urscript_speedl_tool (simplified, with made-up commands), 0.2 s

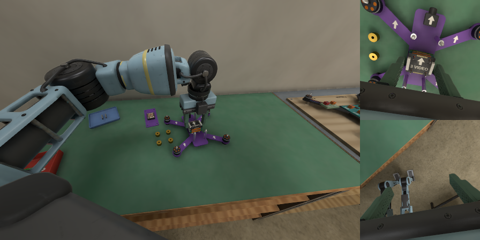R 394 178 21, 0 100 0, 95 0 -33, 110. L 58 328 331, 0 100 -1, 96 0 27, 60. Base. Head 19 44. Camera 384, 0 69 72, 100 0 0

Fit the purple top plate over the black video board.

right: speedl(in_tool([0.000, 0.000, 0.000, 0.00, 0.00, 0.00]), a=5)
right: rq_move(0)
left: speedl(in_tool([0.003, -0.007, -0.093, 0.00, 0.00, 0.00]), a=5)
left: rq_move(116)
set_base([0.000, 0.000, 0.00])
set_head([0.00, 0.00])
